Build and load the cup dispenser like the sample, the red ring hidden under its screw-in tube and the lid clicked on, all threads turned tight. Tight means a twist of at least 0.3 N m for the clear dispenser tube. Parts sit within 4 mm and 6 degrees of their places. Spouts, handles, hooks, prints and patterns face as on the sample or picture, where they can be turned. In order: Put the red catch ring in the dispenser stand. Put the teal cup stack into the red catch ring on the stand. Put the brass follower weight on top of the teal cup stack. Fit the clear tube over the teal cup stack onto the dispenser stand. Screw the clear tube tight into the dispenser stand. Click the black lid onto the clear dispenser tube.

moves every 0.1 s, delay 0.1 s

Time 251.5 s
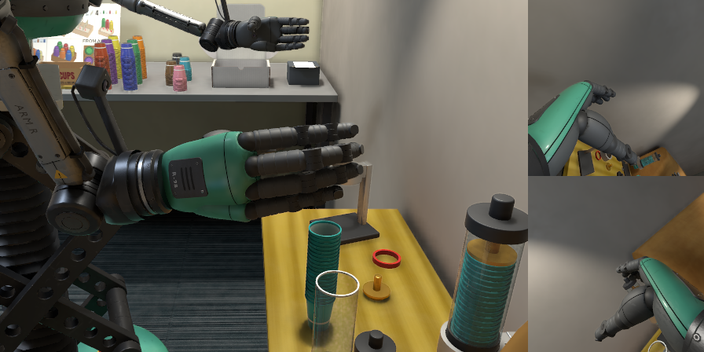C523 R513537361587499549546466418096t515488623i521606624m504606625r487607622l472604602e447474330 L509529522527487404404503473096t515512623i521394624m504394625r487393622l472396602e394511571

hold
R500500501
R502501505501498501500
R506503512503495502500
R510505520504491503500
R514506528505488504500
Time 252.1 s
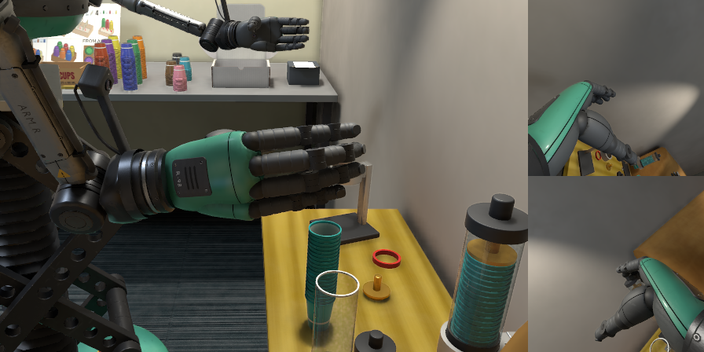C523 R514538363586499552549468419096t515488623i521606624m504606625r487607622l472604602e448474330 L509529522527487404404503473096t515512623i521394624m504394625r487393622l472396602e394511571

R516507537506484506500
R516508546507481508500
R515508553507478509500
R514507559505476509500
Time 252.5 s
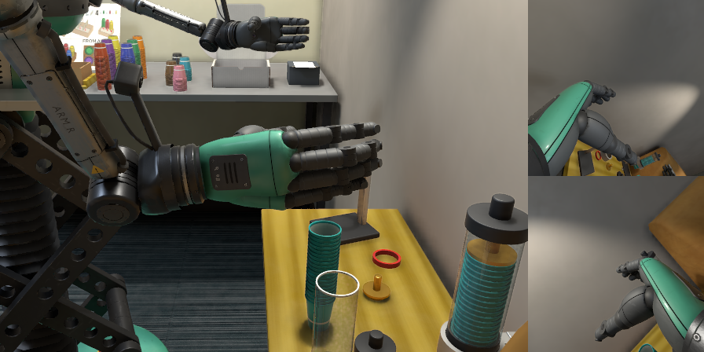C523 R519541378573501568567478429096t515488623i521606624m504606625r487607622l472604602e450476330 L509529522527488404404503473096t515512623i521394624m504394625r487393622l472396602e394511571

R511506565504473510500
R507505568502472511500
R503504568499471512500
R499504567496471512500
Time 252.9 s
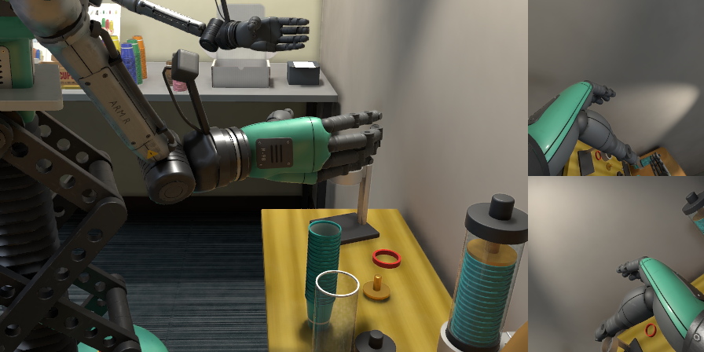C523 R523544404545503589589493456096t515488623i521606624m504606625r487607622l472604602e454481331 L509529522527488404404503473096t515512623i521394624m504394625r487393622l472396602e394511571

R495504563493472511500
R492504558490474510500
R492504550486476509500
R493505542483479508500
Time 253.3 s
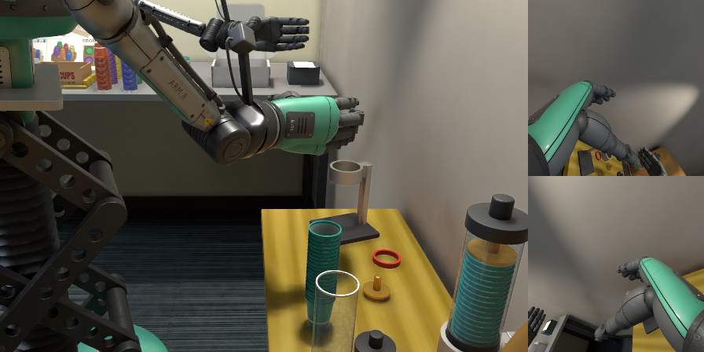C523 R520546430507515599600506492096t515488623i521606624m504606625r487607622l472604602e458485332 L509529522527487404404503473096t515512623i521394624m504394625r487393622l472396602e394511571

R496505533481482506500
R499504525480486505500
R503503517479490503500
R507501511480494502500
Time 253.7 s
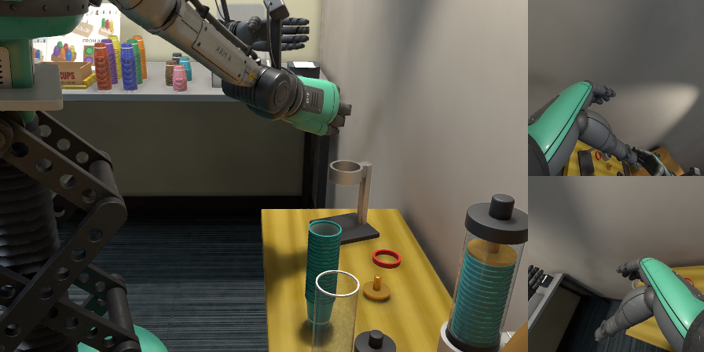C523 R517549444480538591598516515096t515488623i521606624m504606625r487607622l472604602e463489334 L509529522527487404404503473096t515512623i521394624m504394625r487393622l472396602e394511571

R511500505480497500500
R513498500481499499500
R514496497483501498500
R515494496485503498500
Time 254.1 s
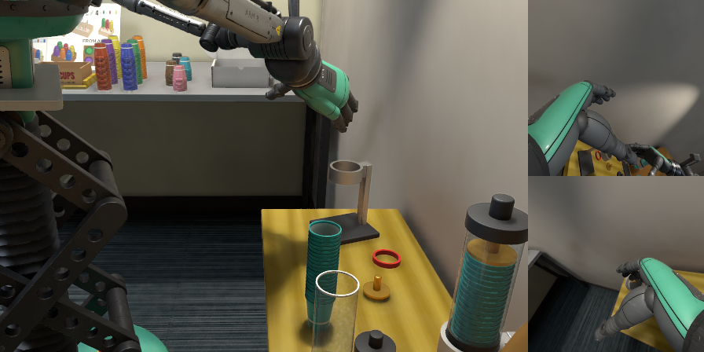C523 R521550446474560576596522515096t515488623i521606624m504606625r487607622l472604602e467492337 L509529522527487404404503473096t515512623i521394624m504394625r487393622l472396602e394511571

R514494495487504498500
R512494494490504498500
R510494495492504498500
R507495496494503498500
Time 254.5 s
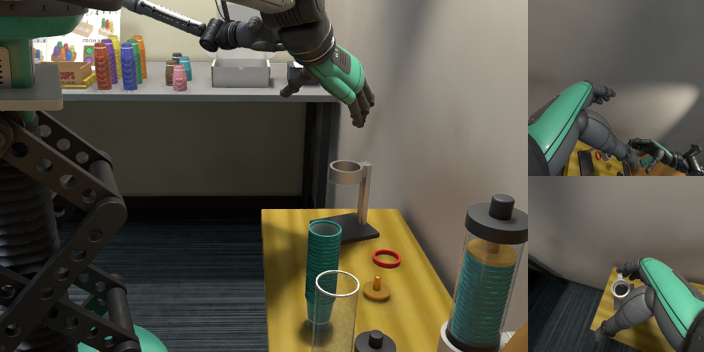C523 R526549444479573565597521507096t515488623i521606624m504606625r487607622l472604602e469493339 L509529522527487404404503473096t515512623i521394624m504394625r487393622l472396602e394511571

R504497498
hold
hold
hold
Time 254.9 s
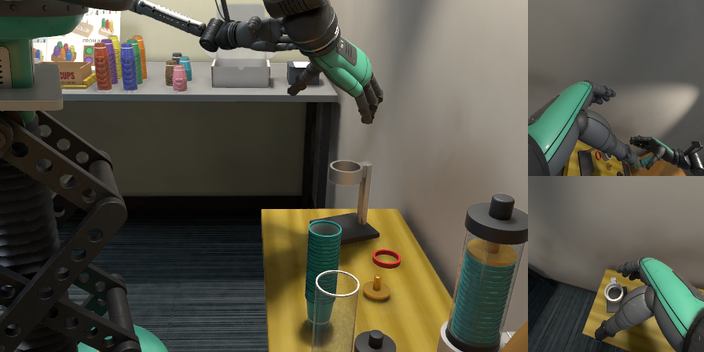C523 R529547443482577561598520503096t515488623i521606624m504606625r487607622l472604602e470493339 L509529522527487404404503473096t515512623i521394624m504394625r487393622l472396602e394511571

Rm500499500
Ri498500500m500485500r500492501l500499501
Ri496500500m500453485r500462496l502480507
Ri495500500m501446465r502438471l505448498
Rm502460454r502448450l507438471
Ri498500500m502484466r503476452l505461452
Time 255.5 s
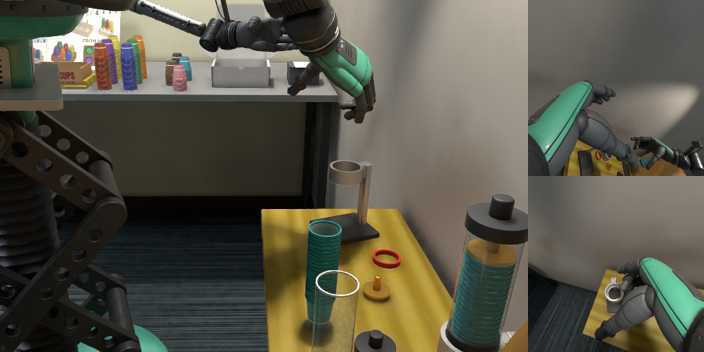C523 R529547443482577561598520503080t515488623i517606624m504560609r487564615l474578609e470493339 L509529522527487404404503473096t515512623i521394624m504394625r487393622l472396602e394511571

Rl502488463
Rm501499495l500501484
Rr500500498l501500497
R501503499499501500500t500505501i500495501l500501498 L501501498501500500500t500495501i500505501m500506500r500506500l500504502
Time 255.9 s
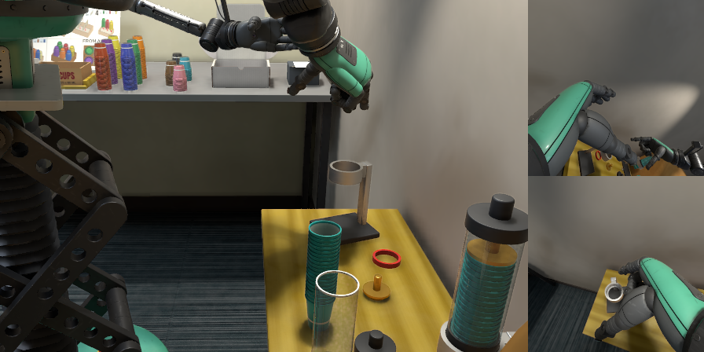C523 R529547443482577561598520503072t515488623i515605624m506544575r490540567l479538562e470493339 L509529522527487404404503473096t515512623i521394624m504394625r487393622l472396602e394511571

R504508497498502499500t500511502i500489502 L502504493504500500500t500489501i500511501m500511500r500511500l500508504
R508516494497504498500t500512501i500488501 L504508487508501499500t500489501i500512501m500512500r500512500l500507504
R512523491496506498500t500512500i500487500 L507513481512501498500t500488500i500512500m500512500r500512500l500505502
R515531488494508498500t500510500i500490500 L510517475515502498500t500488500i500511500m500512500r500512500l501506503
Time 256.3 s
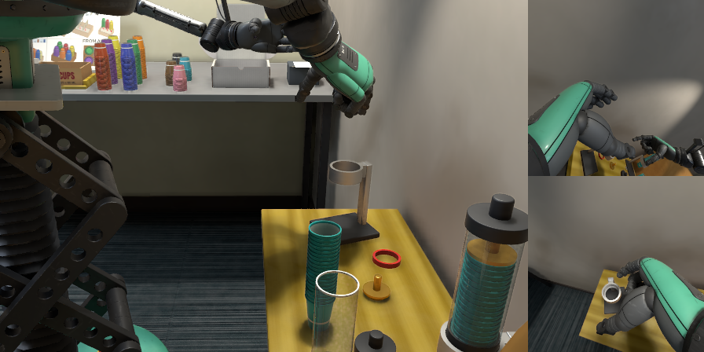C523 R530551442485579560598519500057t515498625i515595626m507544575r490540566l478539560e471494340 L509531519526492404404505473082t515502624i521405626m504404625r487404622l472402606e395512571

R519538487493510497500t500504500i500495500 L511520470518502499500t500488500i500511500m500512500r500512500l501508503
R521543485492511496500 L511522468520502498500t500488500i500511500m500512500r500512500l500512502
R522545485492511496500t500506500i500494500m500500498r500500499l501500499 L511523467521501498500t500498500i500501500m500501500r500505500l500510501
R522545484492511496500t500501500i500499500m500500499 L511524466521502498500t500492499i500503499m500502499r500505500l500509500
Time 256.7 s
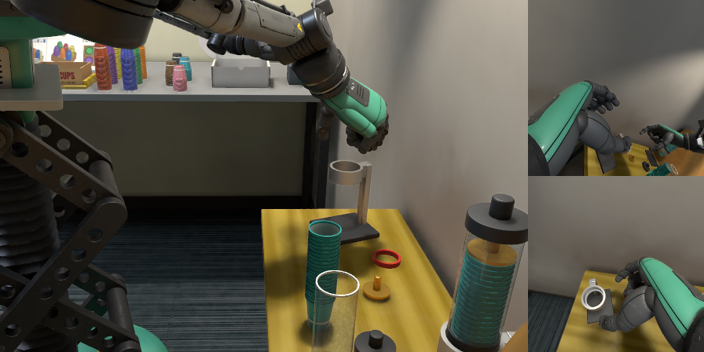C523 R538565437495584554598515486044t515506625i515586625m507544575r490540566l478539560e473500343 L514540508524514404403513478053t515488625i521420626m504419625r488419622l473413609e401513569

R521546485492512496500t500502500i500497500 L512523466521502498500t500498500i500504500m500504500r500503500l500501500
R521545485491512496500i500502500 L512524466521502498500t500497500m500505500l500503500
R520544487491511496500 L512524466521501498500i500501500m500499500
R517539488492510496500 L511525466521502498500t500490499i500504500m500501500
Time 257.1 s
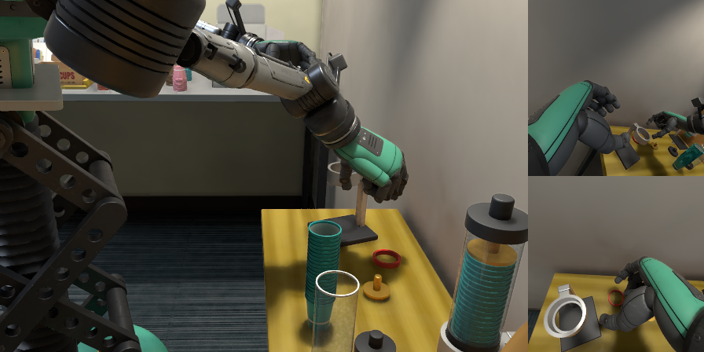C523 R547584430507590544595508470040t515509625i515583626m507544574r490540566l479539559e476510349 L518551495522540411403521485044t515483624i521424626m504423625r488424622l473420609e411513567

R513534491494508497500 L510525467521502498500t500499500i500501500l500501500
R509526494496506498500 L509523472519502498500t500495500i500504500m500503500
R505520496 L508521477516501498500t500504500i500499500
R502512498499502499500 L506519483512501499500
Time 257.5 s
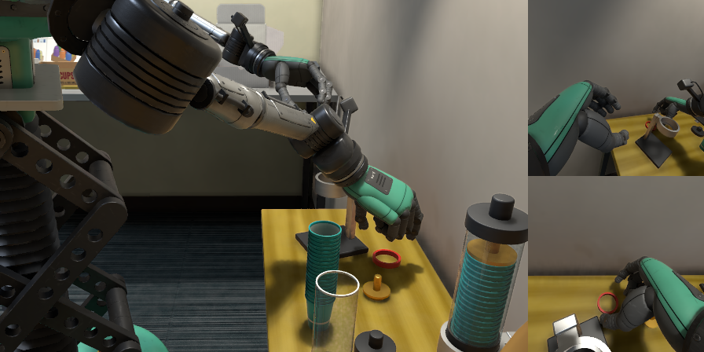C523 R553597426514592536592501460040t515509625i515584626m507544574r490540566l479539559e478519355 L522560484522561424404526493039t515479624i521426625m504424625r488424622l473422609e423510562

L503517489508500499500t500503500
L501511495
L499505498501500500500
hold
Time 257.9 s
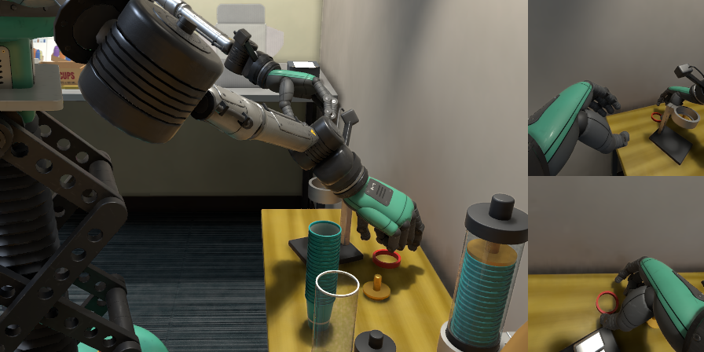C523 R554602425516593534591500458040t515509625i515584626m507544574r490540566l479539559e478521357 L524569478522571433404528498041t515481624i521425625m504425625r488424622l473422609e429511558

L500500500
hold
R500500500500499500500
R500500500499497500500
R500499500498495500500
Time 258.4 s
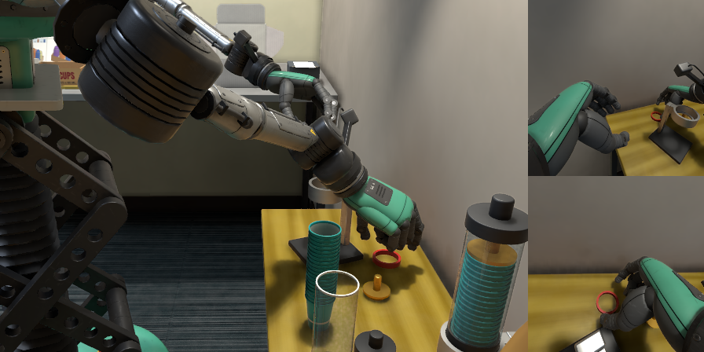C523 R554601425516593534591500458040t515509625i515584626m507544574r490540566l479539559e478521357 L524569477522571433404528499041t515481624i521425625m504425625r488424622l473422609e429511558

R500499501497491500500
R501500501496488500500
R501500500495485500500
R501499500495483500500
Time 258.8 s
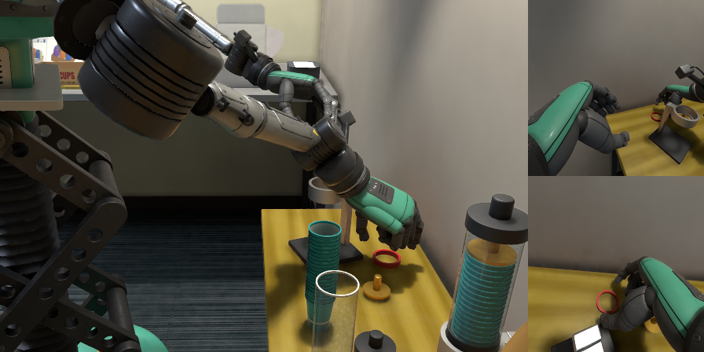C523 R553602426512594532595498469040t515509625i515584626m507544574r490540566l479539559e478520356 L524569478522571433404528499041t515481624i521425625m504425625r488424622l473422609e429511558

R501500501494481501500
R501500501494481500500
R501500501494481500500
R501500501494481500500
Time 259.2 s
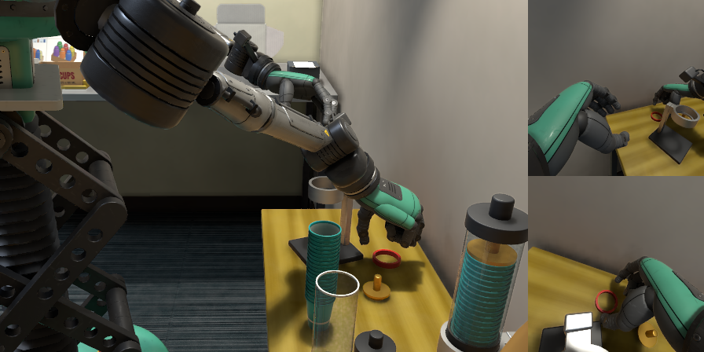C523 R554602426504596526600497493040t515509625i515584626m507544574r490540566l479539559e479517356 L524569478522571433404528499041t515481624i521425625m504425625r488424622l473422609e429511558

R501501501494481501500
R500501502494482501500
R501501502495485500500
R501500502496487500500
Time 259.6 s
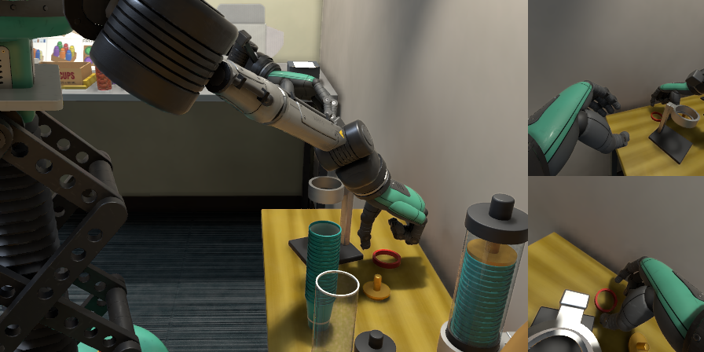C523 R554602426499598519599498517040t515509625i515584626m507544574r490540566l479539559e482514356 L524569478522571433404528499041t515481624i521425625m504425625r488424622l473422609e429511558

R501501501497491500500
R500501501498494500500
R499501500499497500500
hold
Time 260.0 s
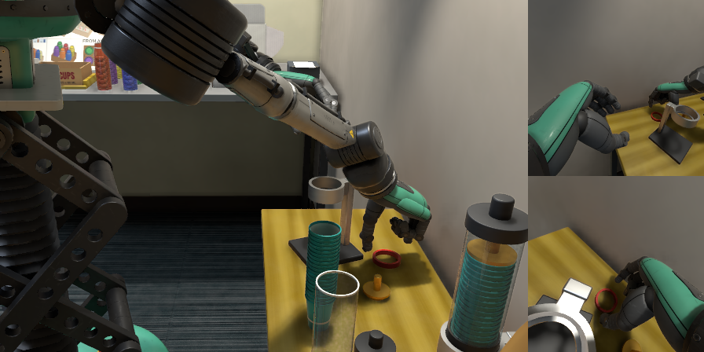C523 R554603426496599513594499533040t515509625i515584626m507544574r490540566l479539559e483513357 L524569478522571433404528499041t515481624i521425625m504425625r488424622l473422609e429511558

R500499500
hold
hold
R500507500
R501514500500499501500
